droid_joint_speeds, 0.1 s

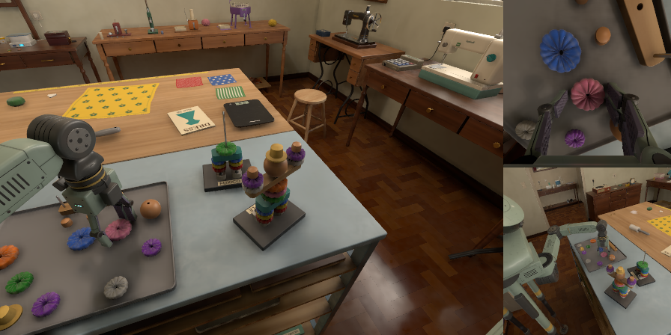R joints -66 99 81 110 78 96 -96, 677 75 877, 0 0 -100, 76 -65 0, 66. Torso joints 599. Base. Camera 231 -41 1338, 67 -37 -64, -48 -88 0

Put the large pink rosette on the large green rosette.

[0.00, 0.00, 0.00, 0.00, 0.00, 0.00, 0.00, 0.69, 0.000, 0.000, 0.000, 0.00]
